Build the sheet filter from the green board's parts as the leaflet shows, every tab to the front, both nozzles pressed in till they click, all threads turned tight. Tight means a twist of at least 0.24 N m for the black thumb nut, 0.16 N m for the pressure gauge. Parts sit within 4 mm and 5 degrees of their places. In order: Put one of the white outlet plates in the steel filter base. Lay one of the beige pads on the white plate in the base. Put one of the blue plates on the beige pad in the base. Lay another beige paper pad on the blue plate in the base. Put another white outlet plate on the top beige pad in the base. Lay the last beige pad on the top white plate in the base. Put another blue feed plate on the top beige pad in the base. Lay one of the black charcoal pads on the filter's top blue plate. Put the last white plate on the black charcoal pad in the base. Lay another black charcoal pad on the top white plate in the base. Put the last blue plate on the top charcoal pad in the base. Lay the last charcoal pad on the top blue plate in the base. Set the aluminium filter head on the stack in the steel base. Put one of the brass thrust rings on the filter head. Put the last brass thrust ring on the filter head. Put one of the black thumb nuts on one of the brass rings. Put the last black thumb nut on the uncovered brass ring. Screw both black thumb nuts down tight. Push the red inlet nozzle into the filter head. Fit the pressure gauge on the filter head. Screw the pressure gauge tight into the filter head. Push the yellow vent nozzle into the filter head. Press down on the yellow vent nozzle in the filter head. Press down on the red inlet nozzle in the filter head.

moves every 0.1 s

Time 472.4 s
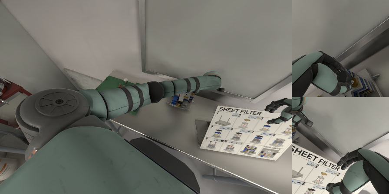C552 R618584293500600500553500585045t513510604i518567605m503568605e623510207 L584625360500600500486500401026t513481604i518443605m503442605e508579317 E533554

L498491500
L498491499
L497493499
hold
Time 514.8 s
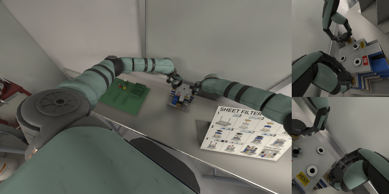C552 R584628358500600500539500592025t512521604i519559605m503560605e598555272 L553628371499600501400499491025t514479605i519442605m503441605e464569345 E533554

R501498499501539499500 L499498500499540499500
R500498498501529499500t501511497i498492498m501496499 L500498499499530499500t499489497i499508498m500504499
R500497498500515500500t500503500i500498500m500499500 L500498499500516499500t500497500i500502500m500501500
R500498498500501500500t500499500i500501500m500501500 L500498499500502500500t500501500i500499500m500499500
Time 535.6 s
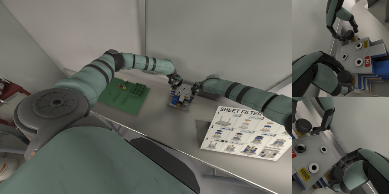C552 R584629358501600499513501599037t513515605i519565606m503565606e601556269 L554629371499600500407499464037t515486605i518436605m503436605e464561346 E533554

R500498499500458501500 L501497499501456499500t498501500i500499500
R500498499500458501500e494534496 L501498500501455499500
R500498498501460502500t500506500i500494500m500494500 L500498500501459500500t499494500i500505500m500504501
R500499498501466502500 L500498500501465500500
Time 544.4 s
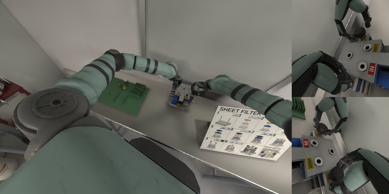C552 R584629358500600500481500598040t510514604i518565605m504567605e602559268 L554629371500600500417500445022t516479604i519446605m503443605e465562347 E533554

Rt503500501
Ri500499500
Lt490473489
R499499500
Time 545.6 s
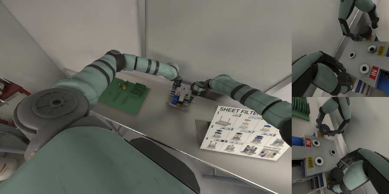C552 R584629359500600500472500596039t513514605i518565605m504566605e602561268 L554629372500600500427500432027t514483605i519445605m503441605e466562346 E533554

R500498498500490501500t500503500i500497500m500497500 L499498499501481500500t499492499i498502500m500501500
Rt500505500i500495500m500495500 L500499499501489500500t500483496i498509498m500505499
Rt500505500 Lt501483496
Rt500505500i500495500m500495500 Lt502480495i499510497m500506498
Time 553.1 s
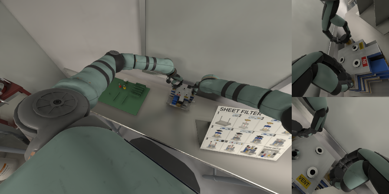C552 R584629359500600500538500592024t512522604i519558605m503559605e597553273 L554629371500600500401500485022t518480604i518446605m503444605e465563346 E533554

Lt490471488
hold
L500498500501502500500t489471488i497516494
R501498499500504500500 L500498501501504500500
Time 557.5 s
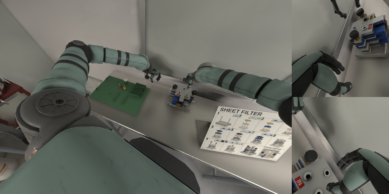C552 R569617365501600500512500599044t513511604i518568606m504568605e593548276 L514626382500600500412500452030t513481604i518439605m503438605e434553344 E533554

R479503506500483501500 L450510512500483501500t499502501i500500501m500501501
R479504507500484500500 L450510512500482500500
R479505507500484500500 L450511512500482500500i500498500
R478506507501484501500 L450511512500483500500t500502500
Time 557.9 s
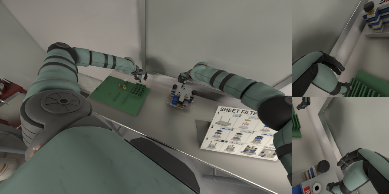C552 R560620369500600499487501599044t513511604i518568606m504568605e587554278 L492631388501600500428501430031t512482605i518439605m503438606e421552339 E533554

R480505507501485500500 L450511513500483501500
R486503505500488500500 L451511513500482501500
R491502501500492500500 L451512512501482500500
R496500499 L451513512501482500500
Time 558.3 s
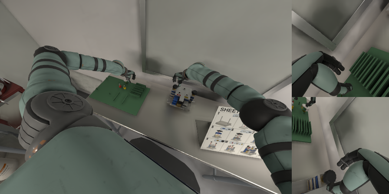C552 R554622371500600499472501596044t513511604i518568606m504568605e580560280 L470637394501600500450501413032t512483605i518438605m503438606e412552334 E533554

L451513512500483501500
L451514512500483501500
L454514512501484500500
L467512508501488500500
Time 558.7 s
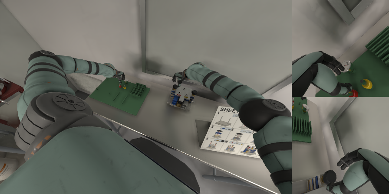C552 R554622371500600500472500596044t513511604i518568606m504568605e580560280 L451643400501600500470500405032t512483605i518438605m503438606e408555330 E533554

L480509504500493501500
L492504501500497501500
hold
hold
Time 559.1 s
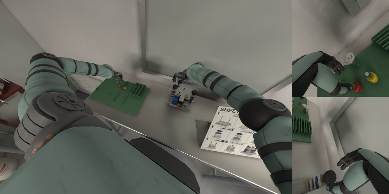C552 R554622371501600500472500596044t513511604i518568606m504568605e580560280 L446646401500600500477500403032t512483605i518438605m503438606e408557330 E533554

hold
hold
hold
R500502498
R500507498
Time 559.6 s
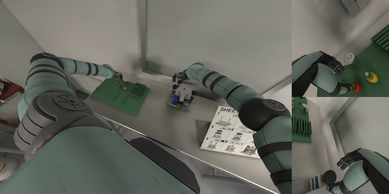C552 R554622371501600500472500596044t513511604i518568606m504568605e579560280 L446646401500600500477500403032t512483605i518438605m503438606e408557330 E533554

R500511498
R500513499
R500510499
R499506498 L500498498
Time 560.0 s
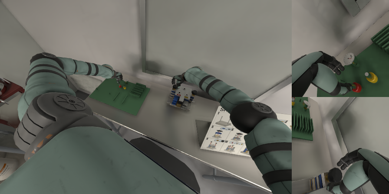C552 R554628372500600500472501596044t513511604i518568606m504568605e576564280 L446646401500600500477500403032t512483605i518438605m503438606e408557330 E533554

R500502497
hold
hold
hold
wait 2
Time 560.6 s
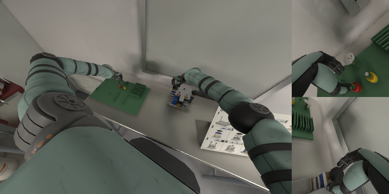C552 R554629372501600500472500596044t513511604i518568606m504568605e575565280 L446646401500600500476500403032t512483605i518438605m503438606e408557330 E533554

R501497498
hold
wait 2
Rt500505500i500495500m500495500
hold
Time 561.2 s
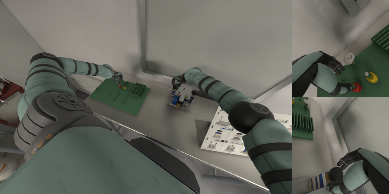C552 R554629372501600500472500596043t513512604i518567606m504567605e575565280 L446646401500600500476500403032t512483605i518438605m503438606e408557330 E533554

Rt500505500i500495500m500495500
Rt500504500i500494500m500495500
Rt500504500i500494500m500495500
Rt500504500i500494500m500495500
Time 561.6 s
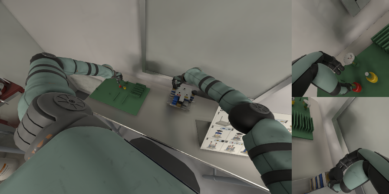C552 R554629372501600500472500596030t513517605i518560606m504561606e575565280 L446646401500600500476500403032t512483605i518438605m503438606e408557330 E533554

R500498497500501500500t500504500i500499500m500497500
Rt500501499i500497499m500499499
Rt501513497i499489497m500495498
Rt502524492i499481494m500491497
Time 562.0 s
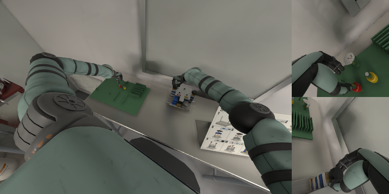C552 R554629372501600500473501596027t513519604i518559606m504560605e576565280 L446646401500600500476500403032t512483605i518438605m503438606e408557330 E533554

R500498497501501500500t503532487i499476491m500488495
R501498497501507500500t503531488m500488496
R502498497500513500500m500488496
R502497498500516500500e497489503
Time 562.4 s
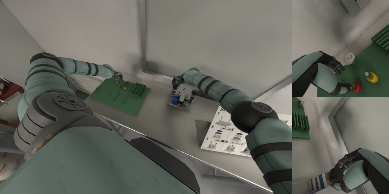C552 R554629372500600500483500598024t512521604i520557605m503559605e577563280 L446646401500600500476500403032t512483605i518438605m503438606e408557330 E533554

R502497498500517500500 Le503500503
R502498498501511500500t506531487
hold
R503497498500501500500
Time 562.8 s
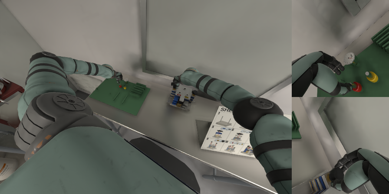C552 R554629372500600501498499600024t508521604i520556605m503559605e576560281 L446646401500600500476500403032t512483605i518438605m503438606e409556330 E533554

Rt510531487
hold
hold
R503498498500504500500
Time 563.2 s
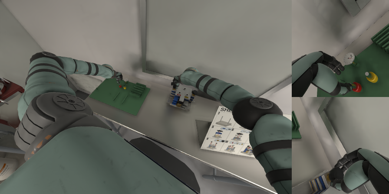C552 R554629372500600500499500600024t509521604i520556605m503558605e576560281 L446646401500600500476500403032t512483605i518438605m503438606e409556330 E533554

R503498498500507500500
R502497498500508500500t511531486i496478491
R503497498500508499500
R503498498500506499500
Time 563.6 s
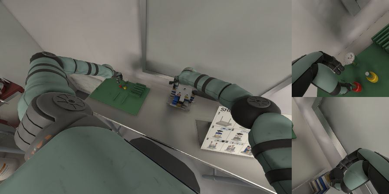C553 R554629372500600500509500600025t511520604i515557605m502558605e575559282 L446646401500600500476500403032t512483605i518438605m503438606e409556330 E533554

hold
hold
R503497496501504500500
R503497497501508500500
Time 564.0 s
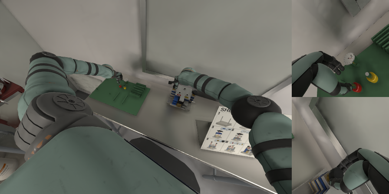C553 R554629372500600500513500599024t513521604i514558605m502557605e574559282 L446646401500600500476500403032t512483605i518438605m503438606e408556330 E533554

R503497497500509500500t506531487i502477492
R502497497500508500500
R502497497500506499500
hold
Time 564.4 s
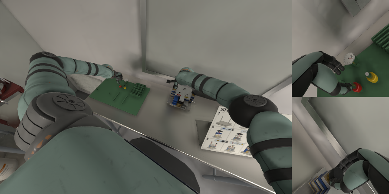C553 R554629372500600500522500598024t512521604i516558605m502557605e572558282 L446646401500600500476500403032t512483605i518438605m503438606e408556330 E533554

hold
R503497497500504500500
R503497497500507500500
R502497497500509500500
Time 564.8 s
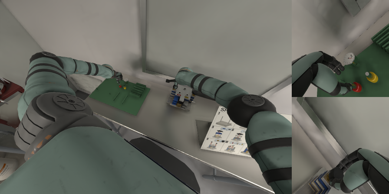C553 R554629372500600500527500596024t512521604i516558605m502558605e572558282 L446646401500600500476500403032t512483605i518438605m503438606e409556330 E533554

R502497497500509500500
hold
hold
R503497497500504499500
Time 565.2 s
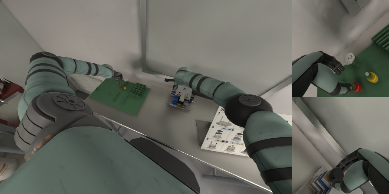C553 R554629372500600500533500594024t511521604i516558605m502558605e570558283 L446646401500600500476500403032t512483605i518438605m503438606e409556330 E533554

R503497497500507499500
R503497497500508500500e492507500
R503497497500507500500
R503497496500505500500
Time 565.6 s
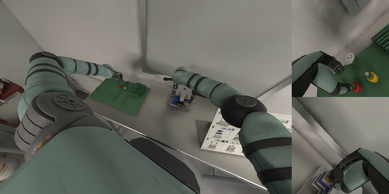C553 R554629372500600500541500591024t511521604i516558605m502558605e568560283 L446646401500600500476500403032t512483605i518438605m503438606e409556330 E533554

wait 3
Rt504517496i501488497m501494498
Rt499500500i500499500m500499500
Rt500499500i499501500m500501500
Rt500499500i499502500m500502500
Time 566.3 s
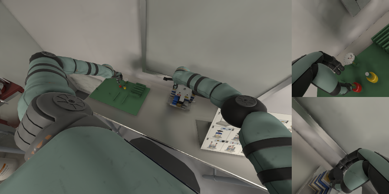C553 R554628372500600500542500591028t510519604i517559606m502559606e568560283 L446646401500600500476500403032t512483605i518438605m503438606e408556330 E533554

R502498497t501499500i499502500m500502500
Rt500498500i499502500m500503500
Rt501492500i500507500m500508500
Rt501493500m501506500
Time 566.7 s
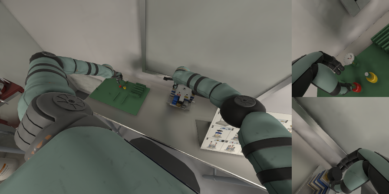C552 R554628372500600500543500590034t511516604i516563606m502563606e567560283 L446646401500600500476500403032t512483605i518438605m503438606e408556330 E533554

Rt502495500i502504499
Rt501499500
R500495497
R500490497
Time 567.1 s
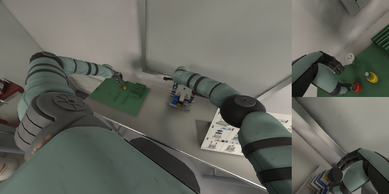C552 R554628372500600500543500590043t512511604i518567605m503567606e567560283 L446646401500600500476500403032t512483605i518438605m503438606e408556330 E533554

R501479497
R502465497
R503455495500500500500
R506450490
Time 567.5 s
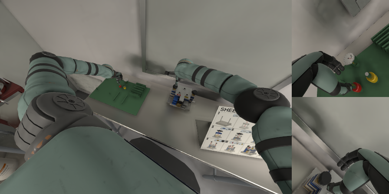C552 R555615371500600500543500590043t512512604i518567605m503567606e574550283 L446646401500600500476500403032t512483605i518438605m503438606e408556330 E533554

R511448484500501500500
R516451479
R521456473499501500500
R525461468499501500500
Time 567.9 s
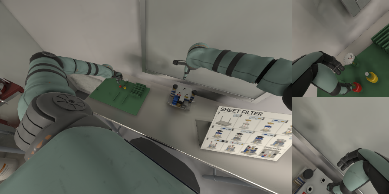C552 R561594363501600501544499590043t512512604i518567605m503567606e588535278 L446646401500600500476500403032t512483605i518438605m503438606e408556330 E533554

R527466465499501500500e533469475
R530470462499502500500
R531475460
R532479459499502501500
